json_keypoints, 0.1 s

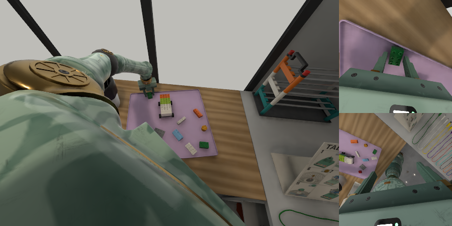R 391 -130 521, 0 0 -100, 0 -100 0, 110. L 391 587 28, 0 -1 -100, 90 -44 1, 43. Base. Head 47 56. Camera 89 52 685, 38 41 -83, 73 -68 0
{"right": {"points": [391.5, -130.0, 641.2, 390.9, -65.2, 521.1, 391.0, -195.2, 521.3]}, "left": {"points": [390.6, 587.4, 147.6, 419.6, 572.8, 27.8, 362.6, 600.5, 27.4]}, "base": [0.0, 0.0, 0.000], "head": [0.825, 0.980]}

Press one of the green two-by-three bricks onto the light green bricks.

{"right": {"points": [391.4, -130.0, 641.1, 390.8, -65.1, 521.1, 390.9, -195.1, 521.2]}, "left": {"points": [390.5, 587.7, 146.6, 419.6, 573.2, 26.8, 362.6, 600.9, 26.4]}, "base": [0.1, -0.1, 0.000], "head": [0.827, 0.980]}
